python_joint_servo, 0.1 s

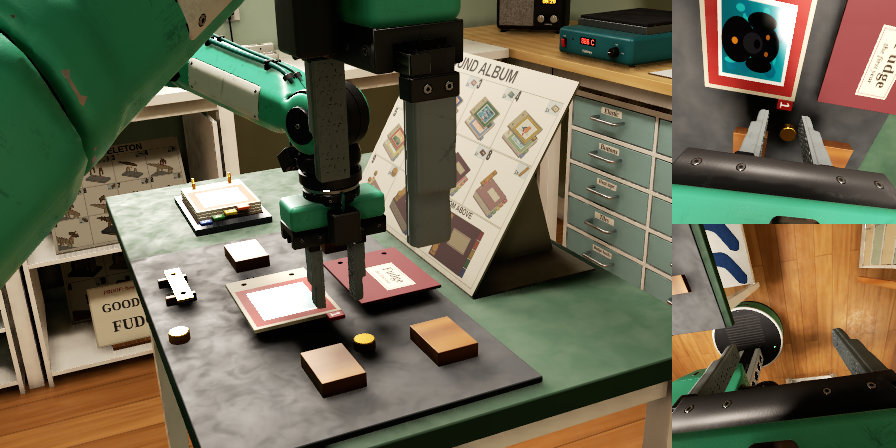R joints 170 50 -131 93 -44 115 -145, 411 -374 333, 0 0 -100, 0 -100 0, 110. L joints 126 18 -111 96 123 -80 -24, 544 23 64, 0 0 -100, 100 -3 0, 36. Torso joints 372. Camera 234 -752 474, 35 86 -36, 92 -40 -6
right.servo_j([2.963, 0.881, -2.284, 1.619, -0.774, 2.013, -2.532])
right.gripper.move(0.110)
left.servo_j([2.191, 0.316, -1.943, 1.670, 2.148, -1.389, -0.417])
left.gripper.move(0.036)
torso.move(0.372)

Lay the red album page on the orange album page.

left.servo_j([2.170, 0.328, -1.955, 1.697, 2.119, -1.363, -0.405])
